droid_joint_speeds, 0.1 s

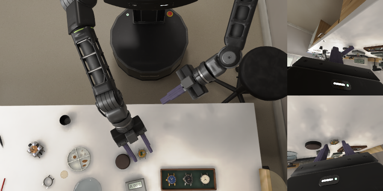R joints 5 66 25 49 -32 29 -17, 840 -48 23, 63 37 -68, -50 87 0, 54. L joints -3 33 -4 92 50 41 -102, 656 38 95, 38 -72 -58, 88 47 0, 0. Torso joints 528. Camera 828 -31 881, -23 -1 -97, 1 100 -1

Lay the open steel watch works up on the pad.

[-0.01, 0.01, 0.00, -0.02, 0.00, 0.00, 0.00, 0.51, 0.00, 0.00, 0.00, 0.00, 0.00, 0.00, 0.00, 1.00, 0.000]
